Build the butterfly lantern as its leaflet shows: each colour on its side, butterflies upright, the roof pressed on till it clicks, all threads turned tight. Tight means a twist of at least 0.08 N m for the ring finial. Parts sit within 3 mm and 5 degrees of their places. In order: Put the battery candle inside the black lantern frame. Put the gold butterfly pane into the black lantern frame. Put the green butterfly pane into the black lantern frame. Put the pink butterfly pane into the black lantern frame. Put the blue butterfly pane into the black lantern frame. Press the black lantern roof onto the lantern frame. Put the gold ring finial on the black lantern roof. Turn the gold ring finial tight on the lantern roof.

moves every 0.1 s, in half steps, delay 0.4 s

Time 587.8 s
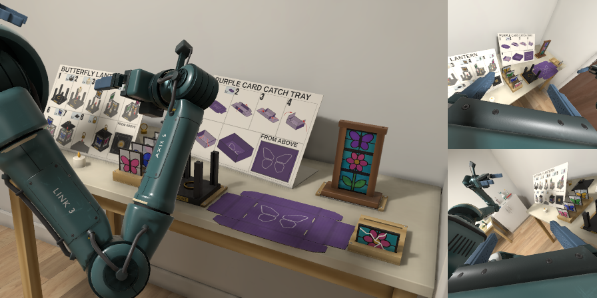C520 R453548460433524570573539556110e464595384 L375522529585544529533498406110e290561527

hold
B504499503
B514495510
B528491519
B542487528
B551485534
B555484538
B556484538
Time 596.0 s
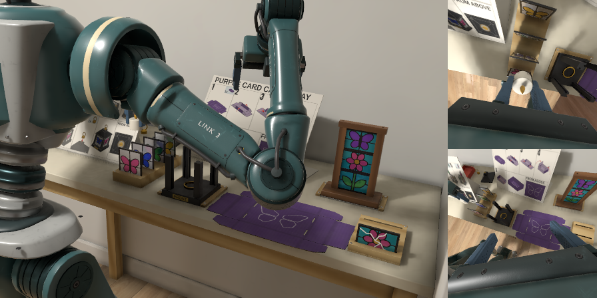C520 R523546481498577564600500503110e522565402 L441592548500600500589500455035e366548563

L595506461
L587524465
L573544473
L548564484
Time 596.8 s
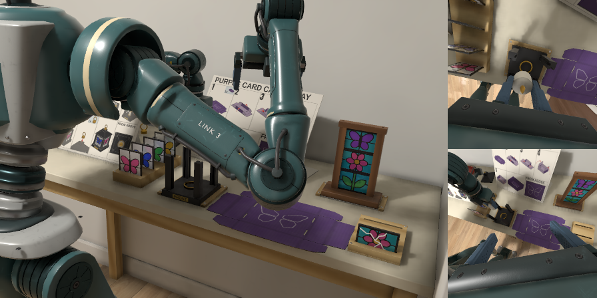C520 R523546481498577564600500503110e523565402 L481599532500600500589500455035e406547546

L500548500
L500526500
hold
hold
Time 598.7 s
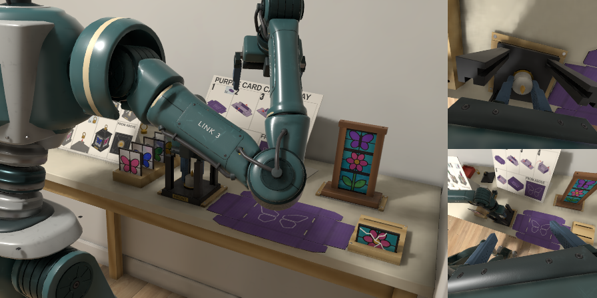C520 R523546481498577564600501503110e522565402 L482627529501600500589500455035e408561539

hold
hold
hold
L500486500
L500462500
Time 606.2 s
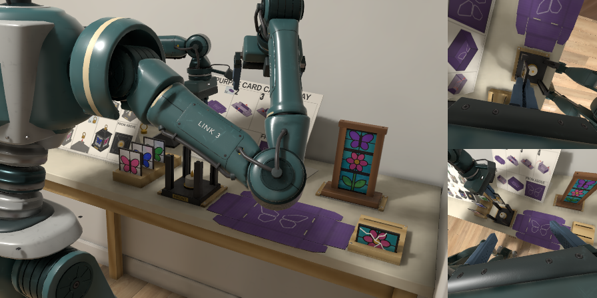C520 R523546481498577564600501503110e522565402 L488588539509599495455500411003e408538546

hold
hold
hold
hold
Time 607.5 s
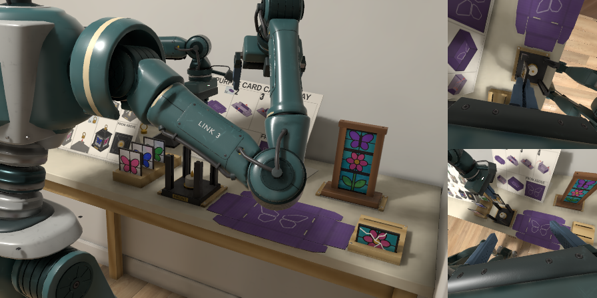C520 R523546481498577564600501503110e522565402 L488589539509599495455499411003e408538546

L500510500
hold
L500504500
hold
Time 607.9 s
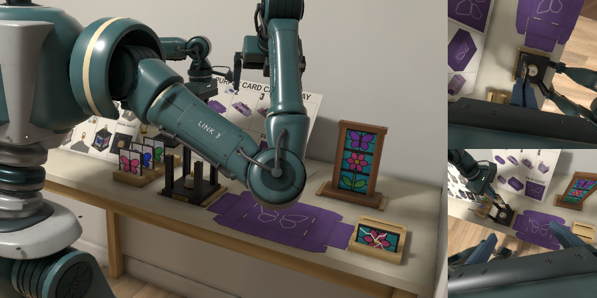C520 R523546481498577564600501503110e522565402 L488590540509599495455499411003e408538546

hold
L498524499
L498552499
L498570499
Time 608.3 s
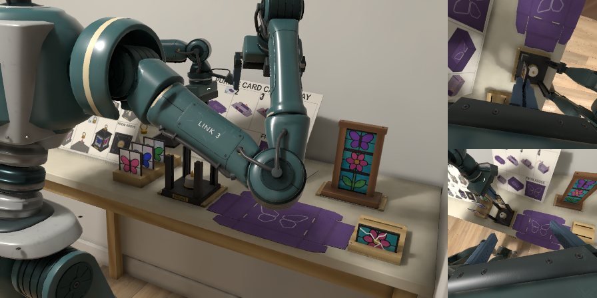C520 R523546481498577564600501503110e522565402 L488591540509599495455499411003e408539546

L498574499
L498568499
L498556499
L498538499
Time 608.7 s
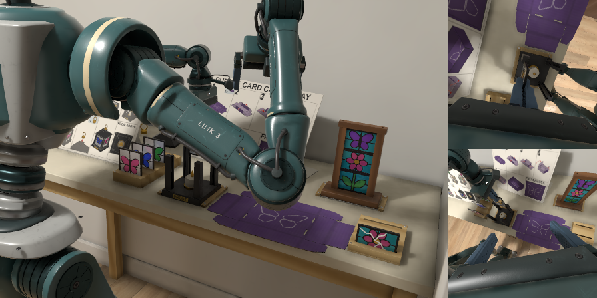C520 R523546481498577564600501503110e522565402 L488597540509599495455500411003e408542546

L498524499
hold
L498504499
hold
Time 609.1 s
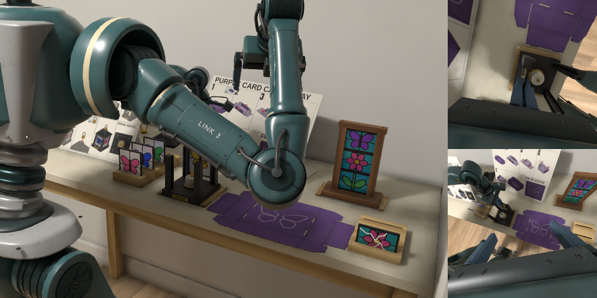C520 R523546481498577564600501503110e522565402 L488611539509599495455499411003e408549544

hold
L500500500500500500500
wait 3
L500500500500500500521
hold
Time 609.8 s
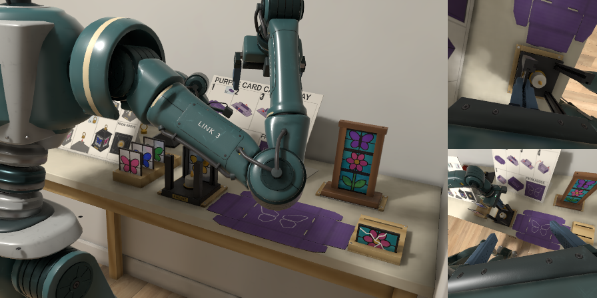C520 R523546481498577564600501503110e522565402 L488614539509599495455500411003e408550544

hold
hold
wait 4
L500492500
L500474500499500502500
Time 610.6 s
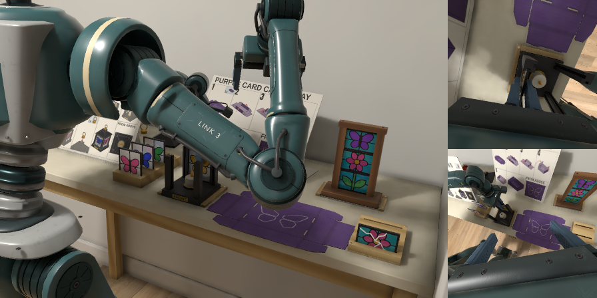C520 R523546481498577564600501503110e522565402 L488614539509599495455500411015e408550544

L496454502
L487438510
L469442524
L446470542
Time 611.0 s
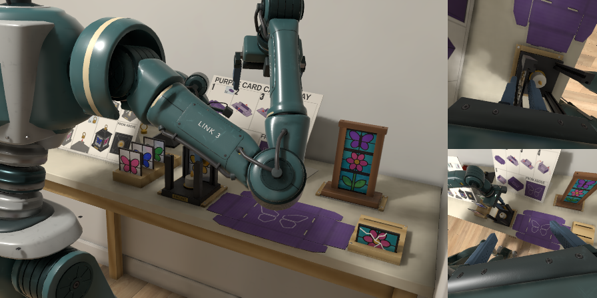C520 R523546481498577564600501503110e522565402 L488614539509599495455500411024e408550544

L430498555
L424508560
L424508557
L424508557
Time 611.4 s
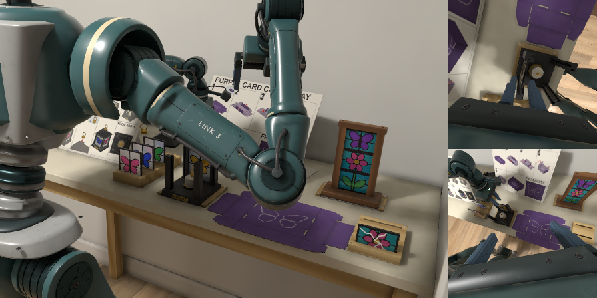C520 R523546481497577564600501503110e522565402 L485602542509599495455499411024e405544548

L425508556500498500500
L429508554
L438506548
L455504536
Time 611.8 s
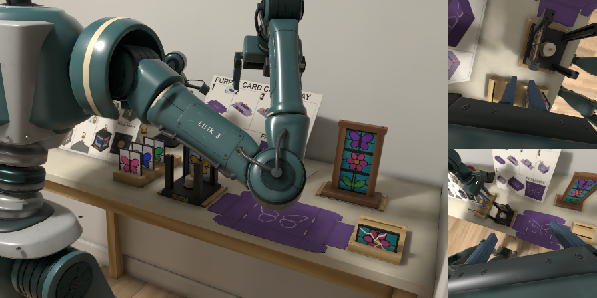C520 R523546481497577564600501503110e522565402 L469602554509599495455499411024e389545557

L471502521
L488502509
hold
L500500500
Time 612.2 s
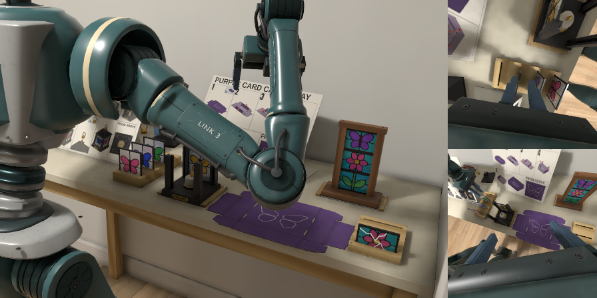C520 R523546481497577564600501503110e522565402 L453604566509599495456500410024e374545562

hold
hold
L499518502
L500538503
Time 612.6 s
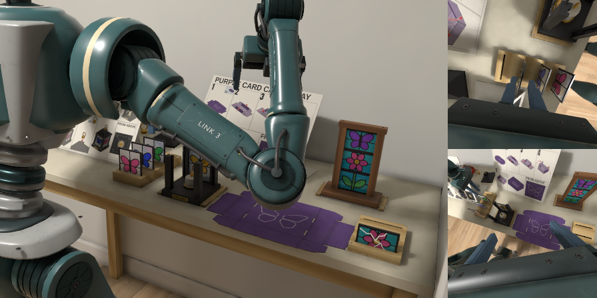C520 R523546481497577564600501503110e522565402 L450604569509599495456499410024e371545563

L500548500
L500546500503502500500
L500542500
L500532500500500500500
L500518500
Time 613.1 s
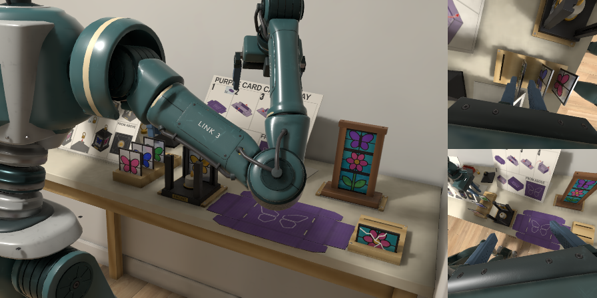C520 R523546481498577564600501503110e522565402 L450608569509599495456499410024e371547562

hold
hold
L500500500500500500476
hold
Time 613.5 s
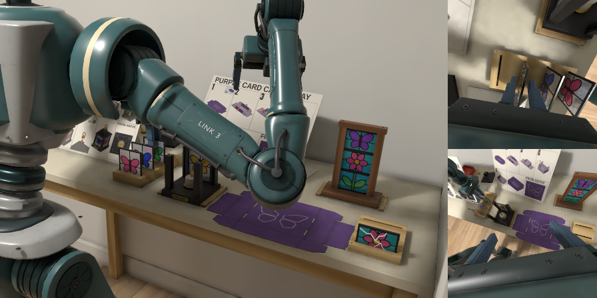C520 R523546481498577564600501503110e522565402 L450617569509600495455500411024e371551561

hold
hold
hold
hold
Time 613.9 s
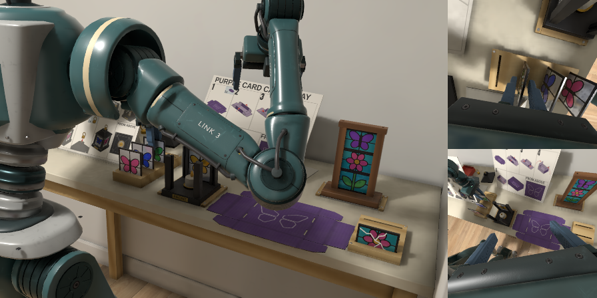C520 R523546481498577564600501503110e522565402 L450618569509599495455500411021e372552561

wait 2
L500474500
L501444498
L501418498
L502404497500496500500
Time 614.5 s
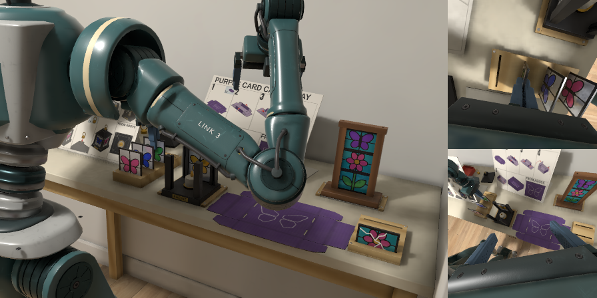C520 R523546481498577564600501503110e522565402 L450618569509599495455500411003e372552561

L508398486500480500500
L518406473500464503500
L529438459500448503500
L535470451500434503500
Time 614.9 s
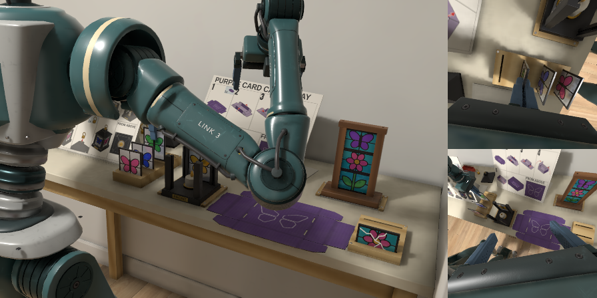C520 R523546481498577564600501503110e522565402 L450607569509599495455500411003e371547562

L536486449500430503500
L536490449502430501500
L534494448502428501500
L534494448501428498500
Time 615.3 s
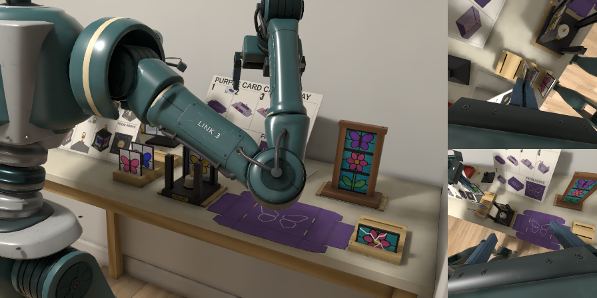C520 R523546481498577564600501503110e522565402 L453588564509600498479500402003e374538563

L534494448501428498500
L534494448501428498500
L533494450503430500500
L531496453504436498500
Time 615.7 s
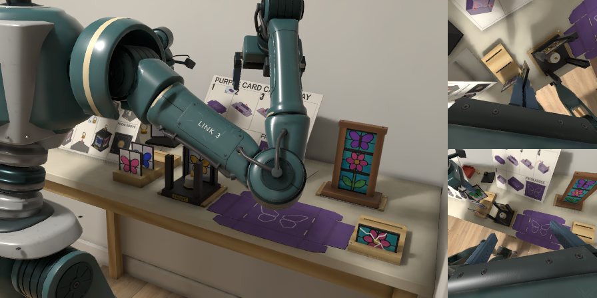C520 R523546481498577564600501503110e522565402 L461586552507600503532500405003e383536560

L523506467502454497500
L512514481501474498500
L505512494
L501504498498496499500
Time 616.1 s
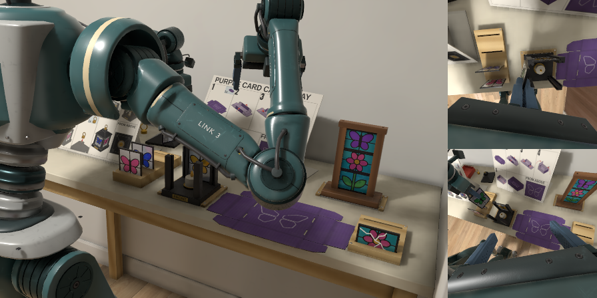C520 R523546481498577564600501503110e522565402 L468585541505600507576501435003e393535556

hold
L500500500500500500500
hold
hold
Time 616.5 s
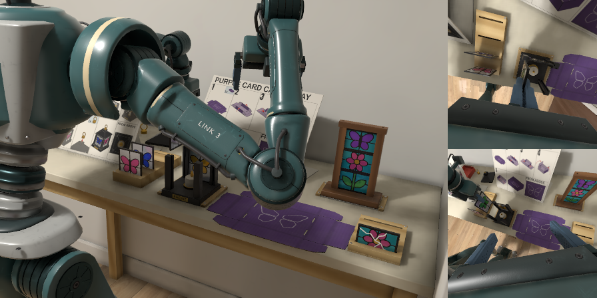C520 R523546481498577564600501503110e522565402 L471587536504599510589501454003e398536554

hold
hold
L501502496
L502506494
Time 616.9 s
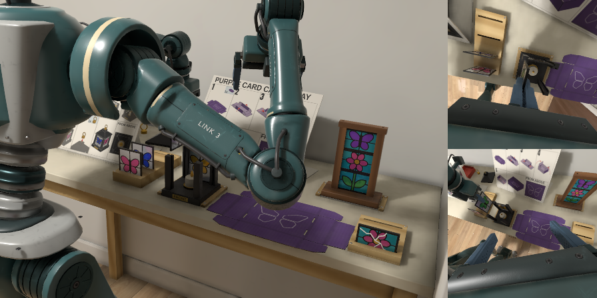C520 R523546481498577564600501503110e522565402 L472587536505599509589500455003e398536554

L502508494
L501510496
L500512497
L500512500
L500514500
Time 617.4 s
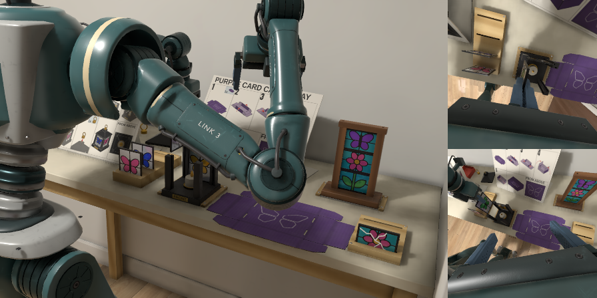C520 R523546481498577564600501503110e522565402 L472587535505599509589500455003e398537553

L500500500
hold
hold
hold
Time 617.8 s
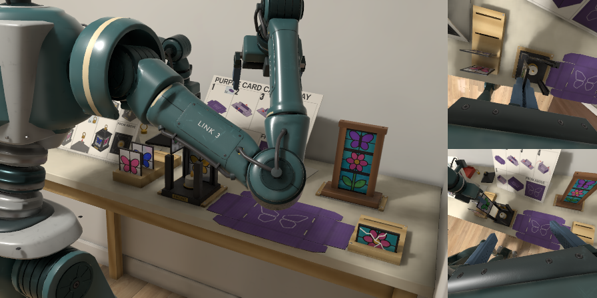C520 R523546481498577564600500503110e522565402 L472589535505600509589500455003e398537553

hold
hold
hold
L499496502
hold
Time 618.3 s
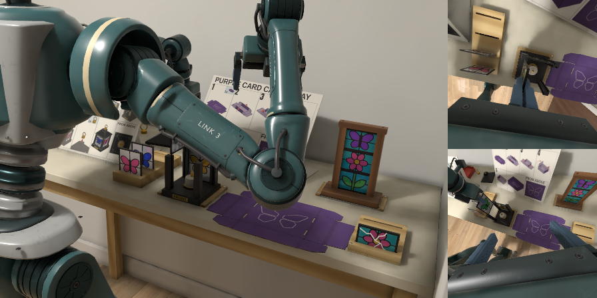C520 R523546481498577564600501503110e522565402 L472589535505599509589500455003e398537553

L499500502501500498500
L499506502
L500508500
L501508498
L501510498
L500510500
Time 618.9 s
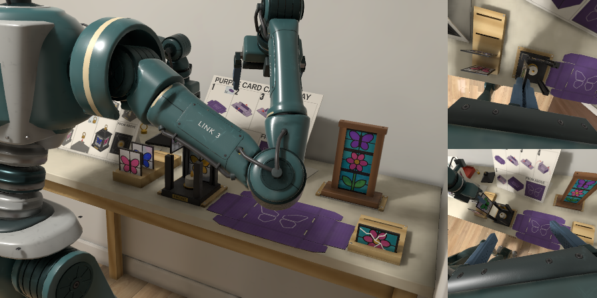C520 R523546481498577564600501503110e522565402 L472588535505599510589500455003e398537553

hold
hold
hold
L501524498
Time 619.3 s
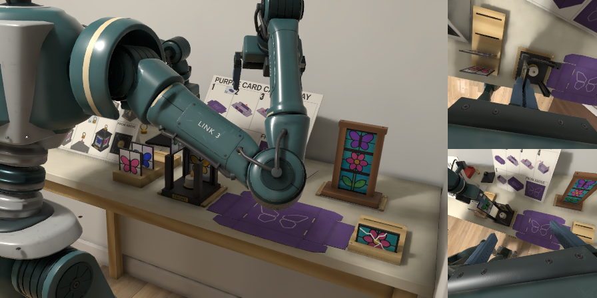C520 R523546481498577564600501503110e522565402 L472590535505599510589500455003e398538553

L501552498
L502570501
L502574501
L500568500
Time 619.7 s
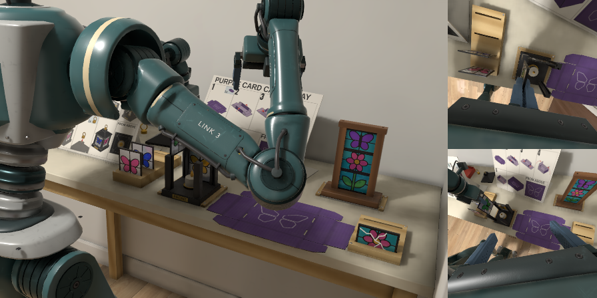C520 R523546481498577564600501503110e522565402 L472591535505599510589500455003e398538554

L501556498
L500540500
L500524500
L500512500
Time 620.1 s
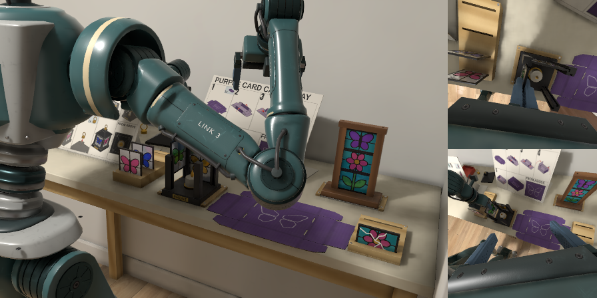C520 R523546481498577564600501503110e522565402 L472606535505599509589500455003e398545553

hold
hold
L500500500
hold
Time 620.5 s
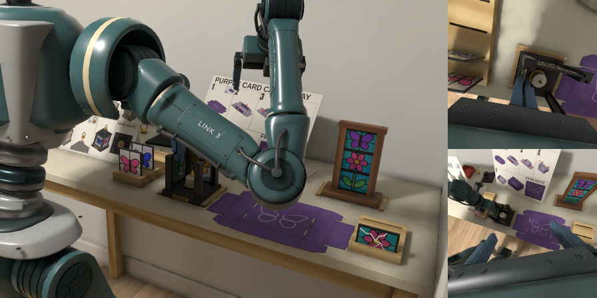C520 R523546481498577564600501503110e522565402 L472614535505599509589500455003e398550552

hold
hold
L500500500500500500521
hold
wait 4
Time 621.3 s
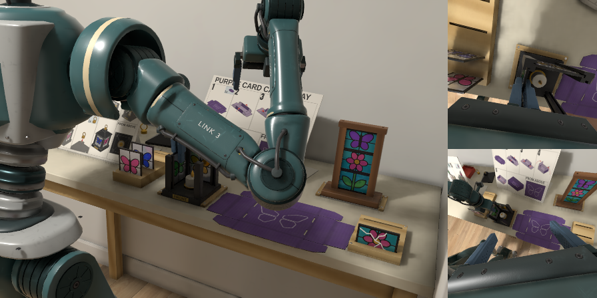C520 R523546481497577564600501503110e522565402 L472614535505599509589500455010e398550551

L500490500
L500468500
L496450502500506500500
L484440505501520498500
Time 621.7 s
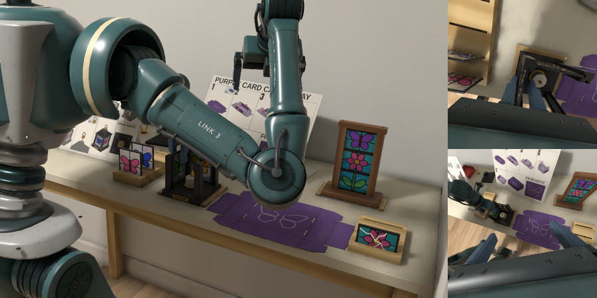C520 R523546481498577564600501503110e522565402 L472614535505599509589500455024e398550551

L470448507498538496500
L456474509498556496500
L449498511496566495500
L446506512498570493500
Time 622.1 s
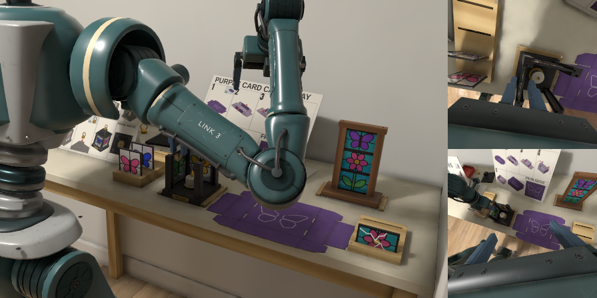C520 R523546481498577564600501503110e522565402 L471606535506599509587499451024e397547553

L446508512499570492500
L446508512502570491500
L446506512502570491500
L444506510503570490500
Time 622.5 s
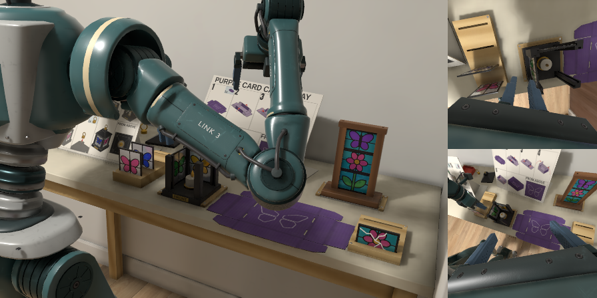C520 R523546481497577564600501503110e522565402 L461601537513599504559495419024e385544559

L444506510504568488500
L447506510504566488500
L453506509504560488500
L465504506503546490500
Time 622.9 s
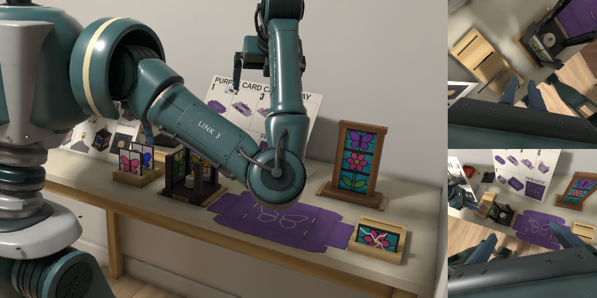C520 R523546481497577564600501503110e522565402 L449602540521598496510494401024e369544563

L479502504502528494500
L490500503501512498500
L497500500500504500500
L500500500
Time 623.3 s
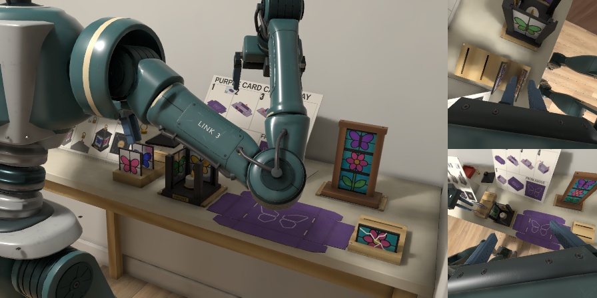C520 R523546481497577564600501503110e522565402 L438604542527596489464499407024e352545563

hold
hold
L501520498
L500538497499500502500
L500548497
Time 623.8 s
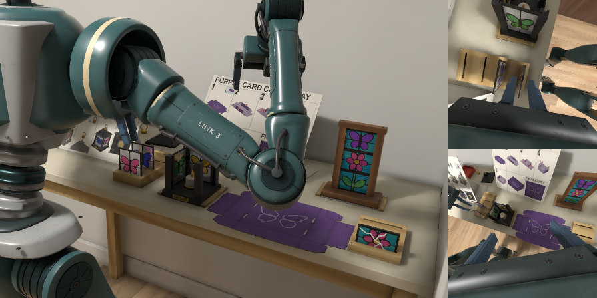C520 R523546481498577564600501503110e522565402 L436604542527595487455501411024e348545563

L498550499
L498544499e505516496
L500534500e504508498
L500520500
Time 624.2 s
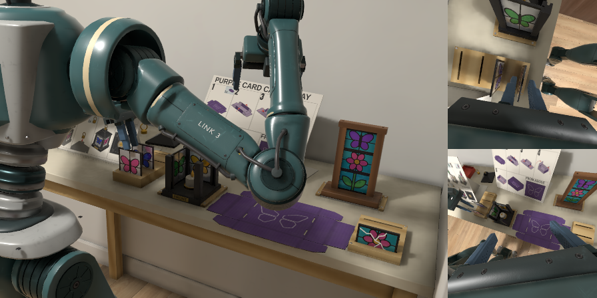C520 R523546481498577564600501503110e522565402 L436609542527595486455500411024e348547563

hold
hold
L500498500500500500476
hold
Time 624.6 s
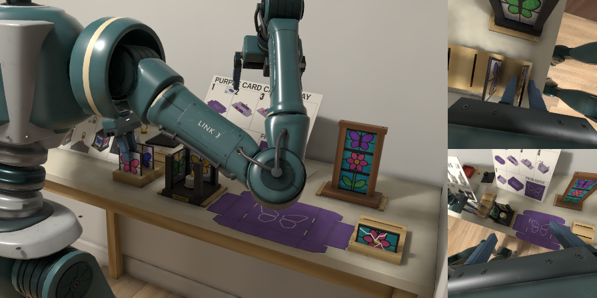C520 R523546481498577564600501503110e522565402 L436618542527595486455500411024e349551562

hold
hold
hold
hold
hold
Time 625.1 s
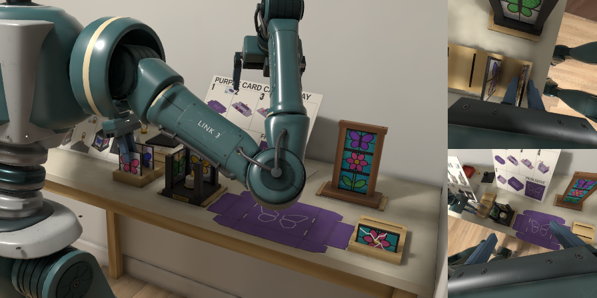C520 R523546481497577564600501503110e522565402 L436618542527595486455500411015e349551562

hold
L500474500500496500500
L502446501502494501500
L500418500500494503500
L503400500499488502500
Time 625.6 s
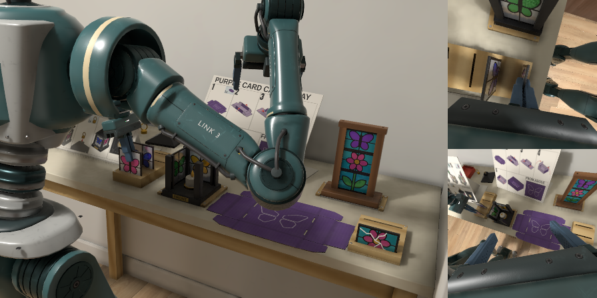C520 R523546481498577564600501503110e522565402 L436618542527595486455500411003e349551562

L514396495500480503500
L532402491499470504500
L558424484501454506500
L580452478501440506500e599458502
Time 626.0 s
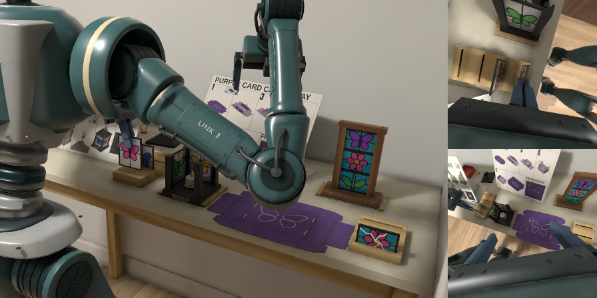C520 R523546481498577564600501503110e522565402 L436604542526596488459500409003e349547563

L592478472504432505500e616466493
L596494470502428504500
L596500470502428501500
L595500471504428498500
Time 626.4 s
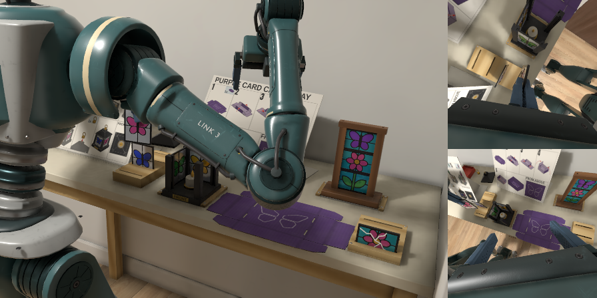C520 R523546481498577564600500503110e522565402 L445586539525597495486499401003e357537565

L596500470505428496500
L596500470506428495500
L592500472508430493500
L585500474506436492500
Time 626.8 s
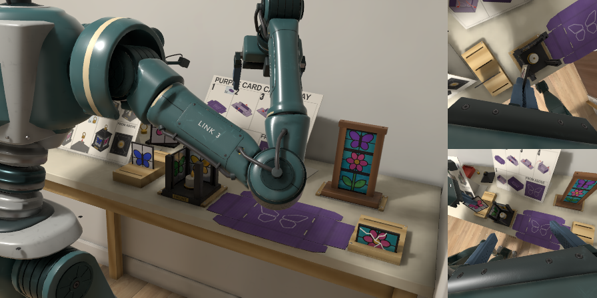C520 R523546481498577564600500503110e523565402 L466584533521597509539500408003e384532560

L559508482505454494500
L533516490502474497500
L514514498
L504506501
